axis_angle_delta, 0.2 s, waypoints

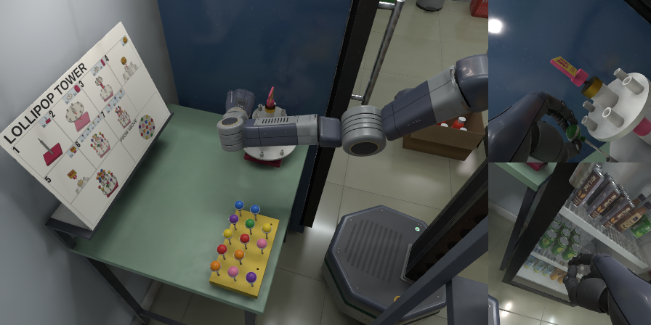R 199 -197 811, -1 0 -100, 100 -2 -1, 0, tips 33 78 95, 29 110 122, 6 40 64, -10 37 59, -22 38 55. L 635 153 950, 35 -46 -81, -14 83 -53, 17, tips 16 -30 124, 24 -64 125, 6 -61 125, -10 -43 56, -22 -42 51. Base. Camera 260 831 1652, 31 -55 -78, -88 -47 -1

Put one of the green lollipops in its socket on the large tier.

right position: 0.0 0.0 0.0; thumb: 0.0 0.0 0.0; index: -0.1 -0.1 0.0; middle: 0.0 0.0 0.0; ring: 0.0 0.0 0.0; little: 0.0 0.0 0.0
left position: 0.3 -0.2 -0.4; gripper: 0.2; thumb: 0.1 -1.0 -0.3; index: -0.1 0.7 -0.2; middle: 0.0 0.3 -0.1; ring: 0.0 0.0 0.0; little: 0.1 0.1 0.1
base: 0.0 0.0 0.0
